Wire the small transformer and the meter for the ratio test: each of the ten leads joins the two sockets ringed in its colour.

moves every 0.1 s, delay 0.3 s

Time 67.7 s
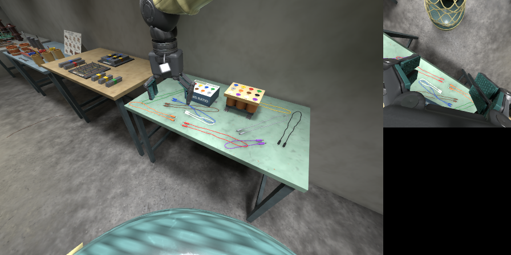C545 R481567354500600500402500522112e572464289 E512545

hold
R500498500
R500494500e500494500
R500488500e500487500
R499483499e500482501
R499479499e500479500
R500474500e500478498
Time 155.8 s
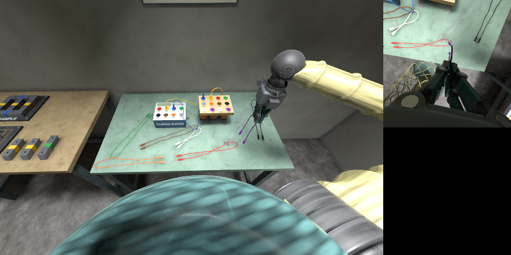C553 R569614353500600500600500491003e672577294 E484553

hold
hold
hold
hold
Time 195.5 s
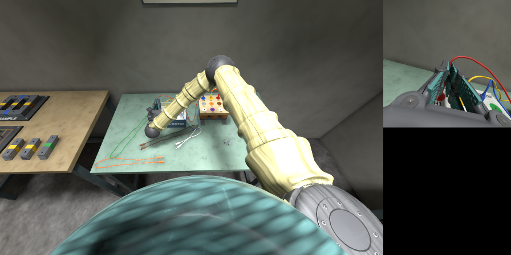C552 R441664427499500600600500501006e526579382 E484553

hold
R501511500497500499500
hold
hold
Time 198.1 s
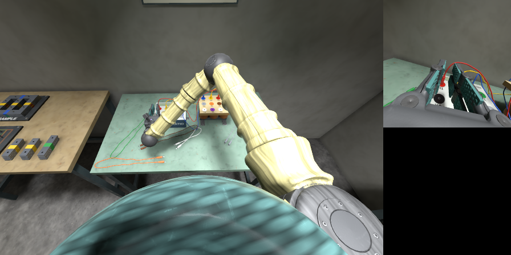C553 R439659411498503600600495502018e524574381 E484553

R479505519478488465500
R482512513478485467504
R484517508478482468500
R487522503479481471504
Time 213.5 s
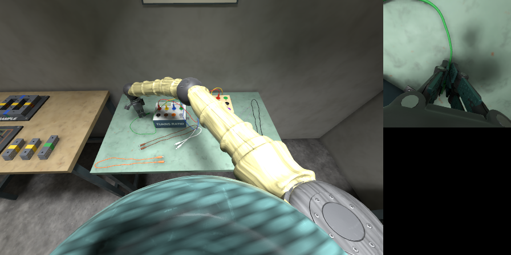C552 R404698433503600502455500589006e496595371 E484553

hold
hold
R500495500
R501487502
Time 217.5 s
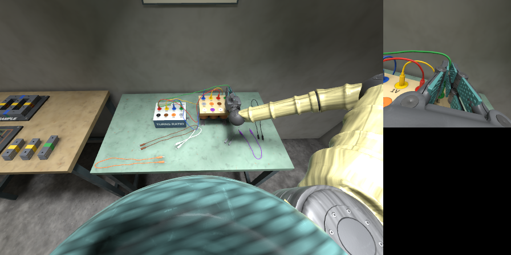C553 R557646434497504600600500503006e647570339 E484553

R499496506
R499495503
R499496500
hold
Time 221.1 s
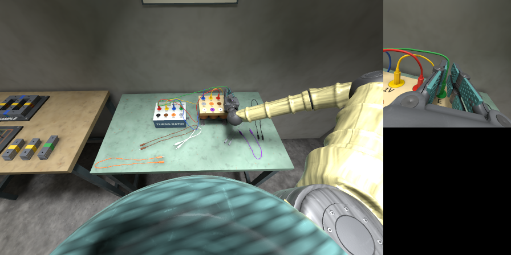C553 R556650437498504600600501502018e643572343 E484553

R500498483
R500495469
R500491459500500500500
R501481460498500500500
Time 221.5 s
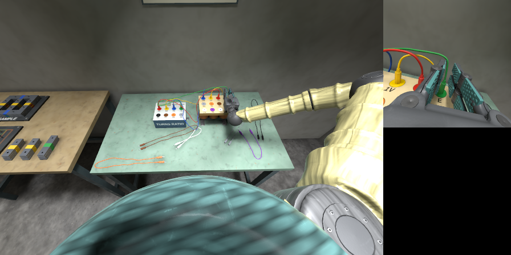C553 R557650435498504600600501502018e644572341 E484553

R501471467494501500508
R500471475486503500500
R499476479478505500512
R498489479473504501500
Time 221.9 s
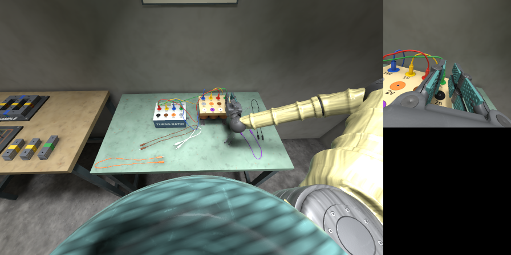C553 R557646421498505600600501502018e650572334 E484553

R497502476471504503506
R496520471470505508500
R495535467469506513506
R496545466469508517500
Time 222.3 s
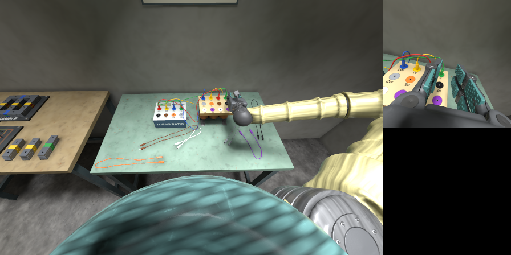C553 R557637411504534594600501496032e659567322 E484553

R497549467469510518500
R501551471469512517500
R504552474468513515500
R507550480467513512500
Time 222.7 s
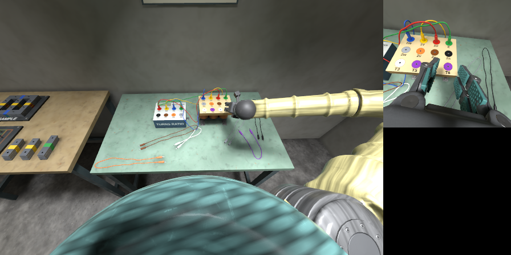C553 R555650397501572569598515484045e661566319 E484553

R509545486469513509500
R508540491477509506500
R507534495486504502500
R504523498494501500500
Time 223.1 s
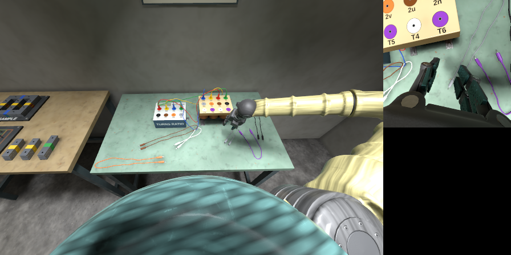C553 R557674385490596525586521454045e658566322 E484553

R502515499498500500500e497505505
R500507499
hold
hold
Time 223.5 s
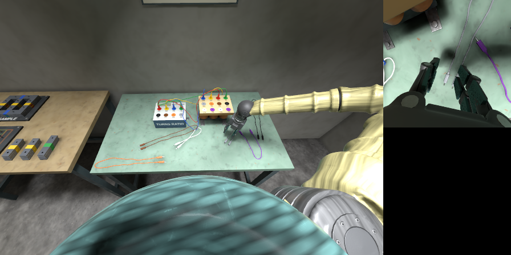C553 R560687383488599508583514446045e655567327 E484553

R499500500
R499501500500500500471
R500505499500501500500
R501510499
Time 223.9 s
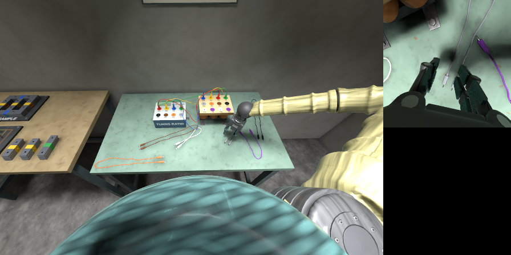C553 R560688383488599508583514446045e655567327 E484553

R501513499500501499500
R501514499
R500513500500501500500
R500512500
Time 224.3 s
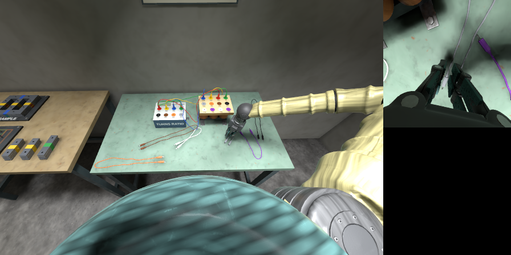C553 R560692383488599508582514445016e654568329 E484553

R500509499
R499507499
hold
R499504500500500500484
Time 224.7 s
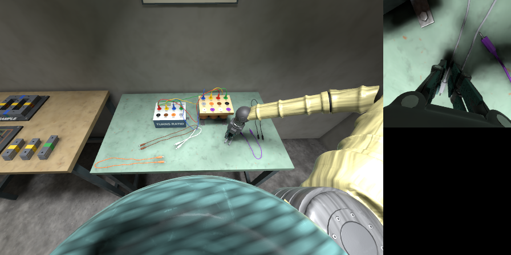C553 R560697383489599508582514444016e652569332 E484553

hold
hold
hold
hold
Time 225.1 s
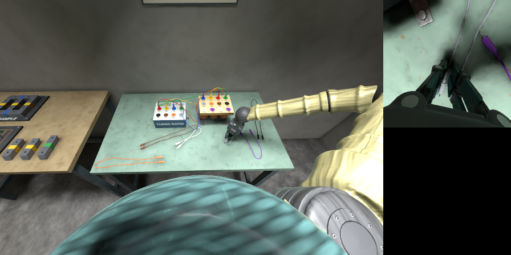C552 R560697383489599508582513444007e652569332 E484553

hold
R500495499
R499486499501500500500
R495469500503500500500
R489454502506500500500
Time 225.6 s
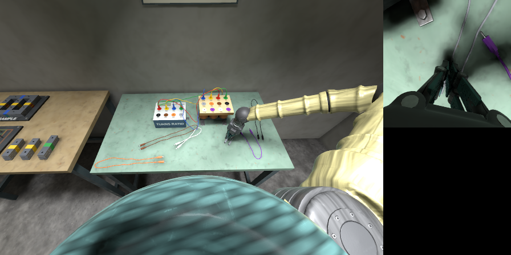C552 R560697383489599508582514444006e652569332 E484553

R483445505512500500500
R478441508518500500500
R475440512521498499500
R474442516522495498500
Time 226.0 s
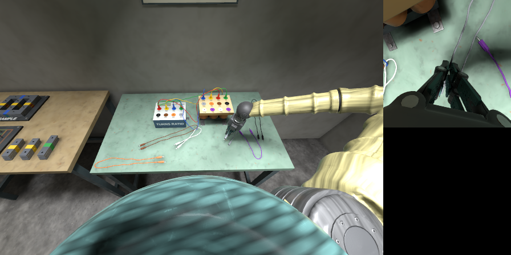C553 R556679384488598518582520446006e657566325 E484553

R472444522524493497500e495493506
R471446526525493496500
R470449531527492494500
R469452535528492492500
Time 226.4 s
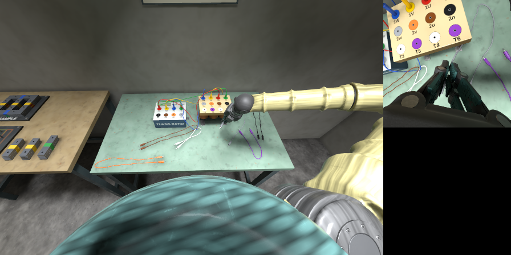C553 R545654391489587548585533460006e658562323 E484553

R468458539530492490500
R468465540532493487500
R470477538535495484500
R472491534536497482500
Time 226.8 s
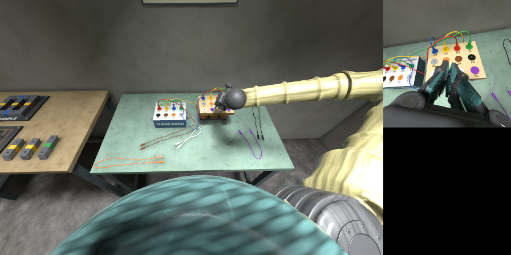C553 R533633406490562578593534485006e648556335 E484553

R476509526535499481500
R481525517531501482500
R487534508521501488500
R493536503509500495500
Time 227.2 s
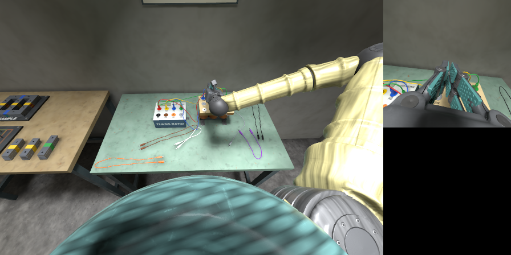C553 R522629420496519598599511502006e627556356 E484553

R498527500
R500517499
hold
R499503500
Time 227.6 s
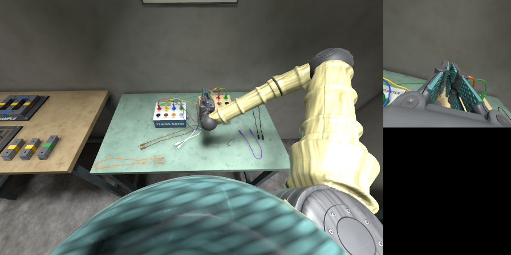C553 R518641423498500600600500502006e614565365 E484553

hold
hold
hold
hold
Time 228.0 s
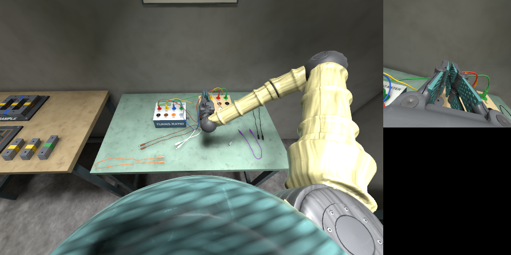C553 R518644423498501600600500502006e613568366 E484553

R500503499
R501506499500501499500
R500506499
R499504500500500500500
R499504500
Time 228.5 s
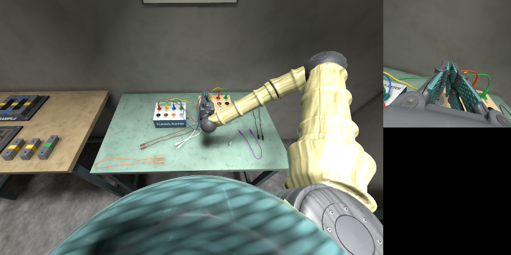C553 R518645423498501600600500502006e613568367 E484553

R500504499
R500503499
hold
hold
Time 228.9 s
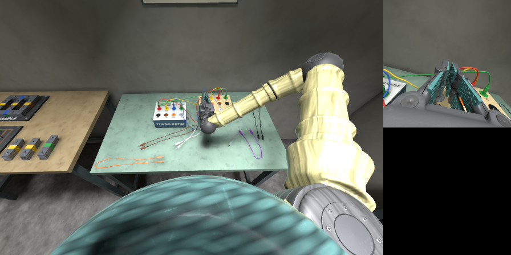C553 R518648423498501600600500502006e611570367 E484553

R500504500
R500507500
R500509500499500500500
R500510500498500500500
R500511500497500499500
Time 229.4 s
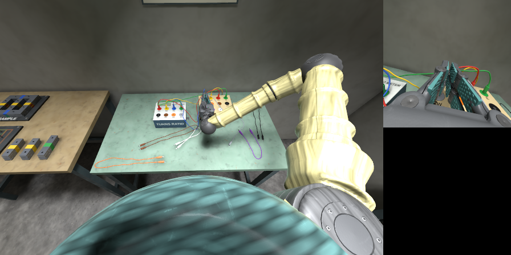C552 R518649423498500600600500502006e611571368 E484553

R500511499496500499500
hold
hold
hold
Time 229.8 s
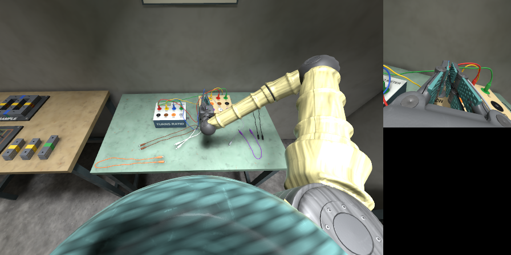C552 R518651423498501600600500502006e610572368 E484553

R501504500498500500500
R501499499500500500500
R501498499
hold
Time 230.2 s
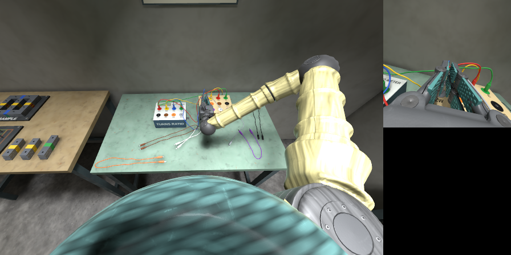C552 R518651423498501600600500502006e611572368 E484553

hold
R500498499500500500512
hold
hold
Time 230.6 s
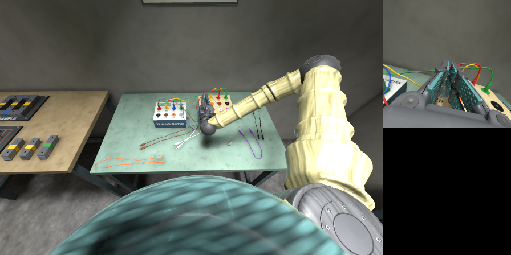C553 R518650422498501600600500502006e611571367 E484553

hold
R499500496
R499500488
R500497475
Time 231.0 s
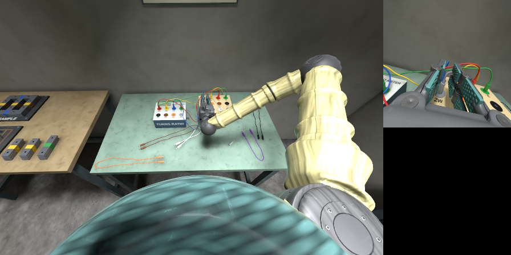C553 R518650423498501600600500502018e611571367 E484553

R501492460
R503492456498501499503
R506495462494502499500
R513508468484505500508
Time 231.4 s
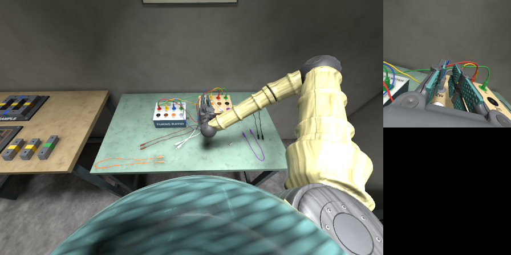C553 R518649414498501600600500502018e612572366 E484553

R522527471470508501500
R531538474461509502506
R539539479457508504500
R543534483458508508507
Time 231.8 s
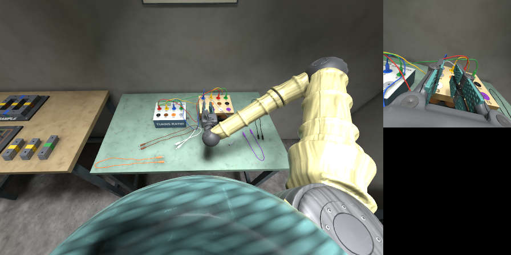C553 R523651398503519598600500497029e620572362 E484553

R544529486462510513500
R543525488464514517503
R542523487466519517500
R540521485467522515500
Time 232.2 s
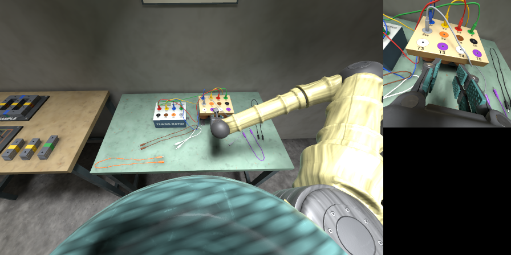C553 R540667390510572568599503483042e643567343 E484553

R537522482467523510500
R532523482472520506500
R523522488482511503500
R513518493492504500500
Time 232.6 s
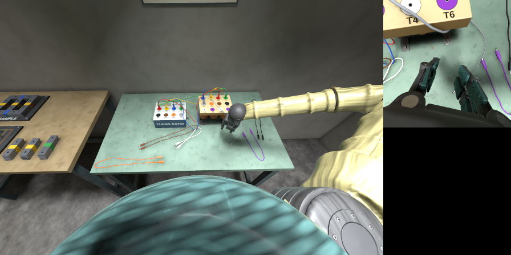C552 R556676384503596529590510457046e654568328 E484553

R505514497
R501510499
R500505500
hold
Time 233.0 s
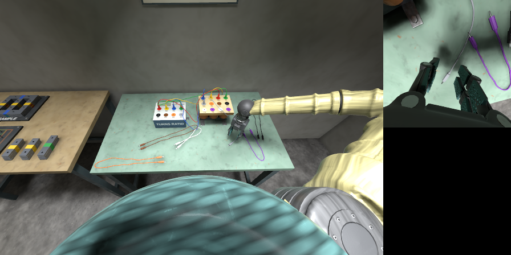C553 R566686378500600500579500439046e656570325 E484553

hold
hold
R501501498500504500470
R503503497500509501500
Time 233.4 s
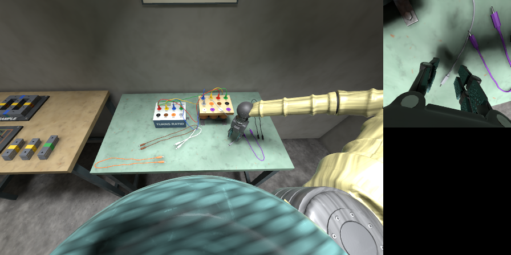C553 R566688378501600500579500439046e656570326 E484553

R504504496500511501500
R504504496500511500500
R503504496500511500500
R503505496500510500500
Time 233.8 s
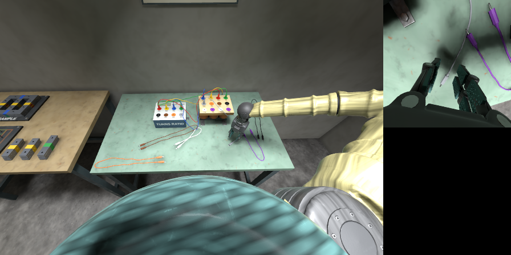C553 R567689377500600500574500432018e657571324 E484553

R502509497500507500500
R501513498500504500500
R500513499
R499511500
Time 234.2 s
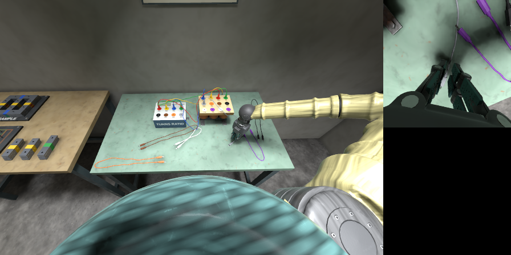C553 R569691376500600500562500422016e658572324 E484553

R499508500
R500506499
R500503499
hold
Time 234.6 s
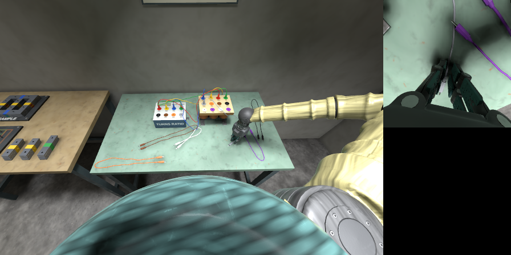C553 R569697375500600500561500420016e656572326 E484553

R500503500500500500484
hold
hold
hold
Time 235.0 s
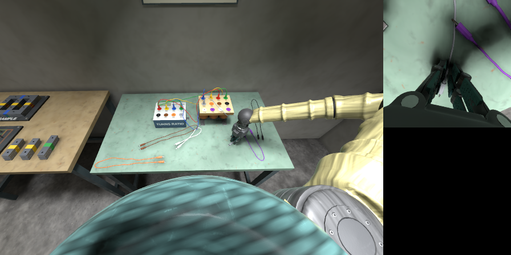C552 R569698375500600500561500420016e656572326 E484553

hold
hold
R499495500
R497488501
R488478503
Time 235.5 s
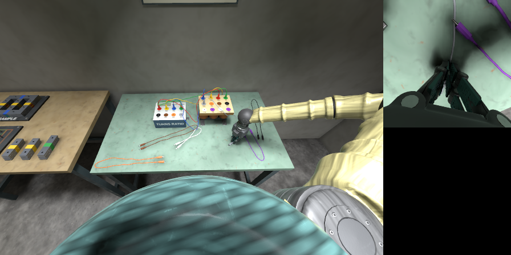C552 R569698375500600500561500421006e656572327 E484553

R477470505501499500500
R463465510506491500500e490492514
R452463514513482501500
R448463516518476500500
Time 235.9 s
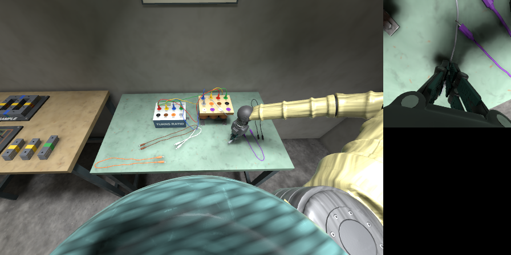C553 R564689377500600501561501421006e655570327 E484553

R449462517521474498500
R449462517523474497500
R449462518524474495500
R450462518525476493500e473488528
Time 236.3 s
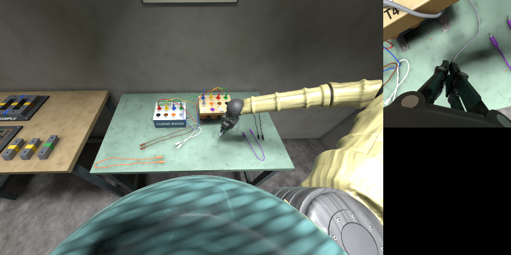C553 R543673384497597525583516447006e648564336 E484553

R450461519526478493500
R450462520527481492500
R449463521529483490500
R448467523531486490500
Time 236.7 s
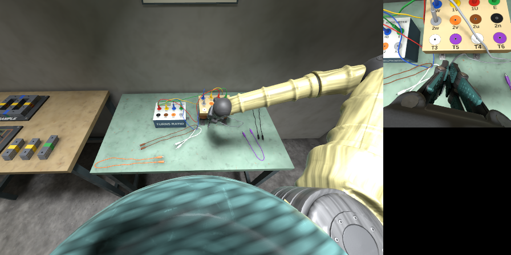C553 R524658391492585552596520483006e639560346 E484553

R448472524533490491500
R451485524535496496500
R455499523536501501500
R462517520534502504500
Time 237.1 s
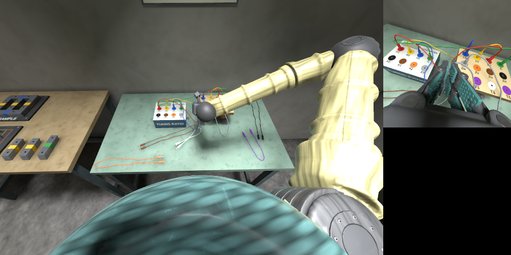C553 R499641402486552584599504514006e613555365 E484553

R470531516529502505500
R482537510518501503500
R492536504
R499527502
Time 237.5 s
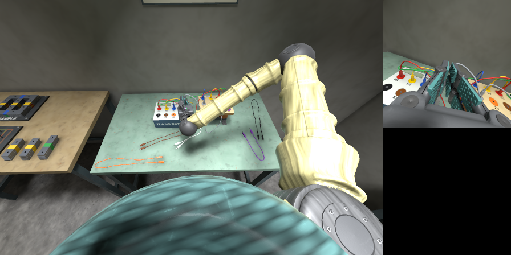C553 R482646411486506599599501514006e585572378 E484553

R501517500
R501509500
R500503500
hold
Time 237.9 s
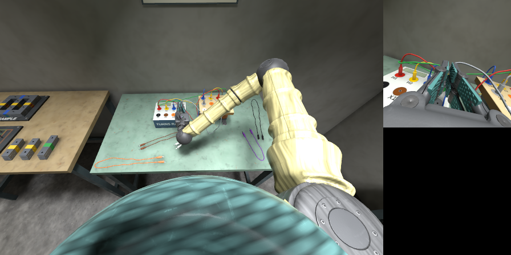C553 R480658412487500599599500513006e577581380 E484553

hold
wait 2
R501501500500501499500
R501503501501501498500
R500507501501501498500
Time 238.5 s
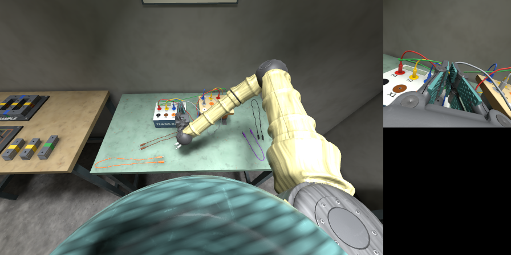C553 R480659412487501599599500513006e577582380 E484553

R500510500
R500509500
R500506500
hold
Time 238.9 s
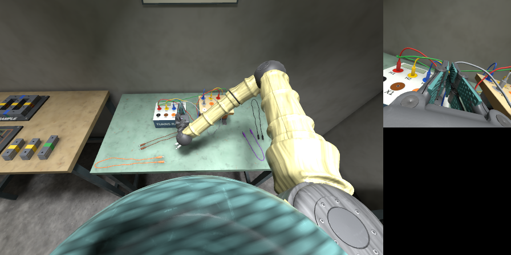C553 R480661413488500599599498512006e576583380 E484553

hold
hold
R500504500
R500508500
R500510500499500499500
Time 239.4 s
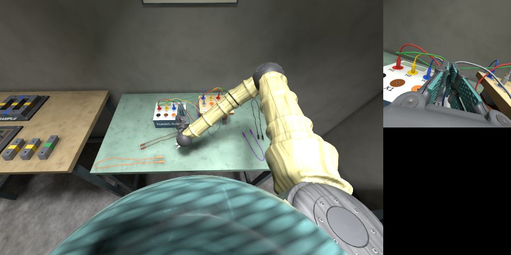C553 R480663413488500599599498512006e576585380 E484553

R500511500497500499500
R500512500496500499500
R501513500496500499500
R501510500
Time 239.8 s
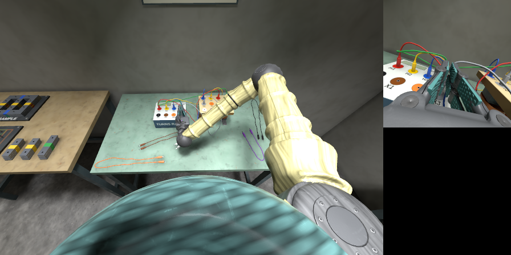C552 R480665413488500599599498512006e575586381 E484553

hold
hold
R501505500498500500500
R501500500500500500500
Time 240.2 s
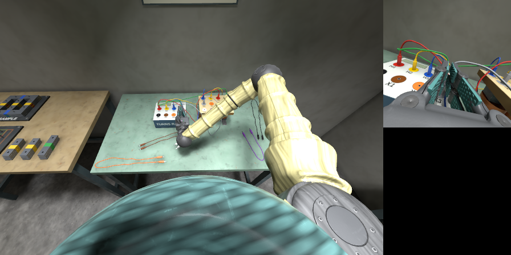C552 R480666413488501599599498512006e575587381 E484553

R501499501
hold
hold
R501499500501500500512
hold
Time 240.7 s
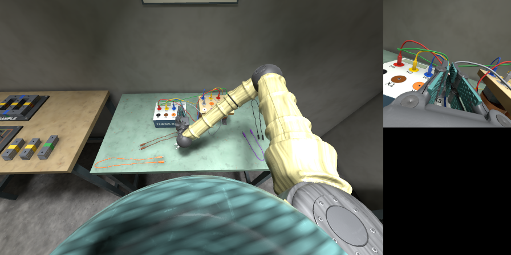C553 R480665412488501599599498512006e575586380 E484553

hold
hold
hold
hold
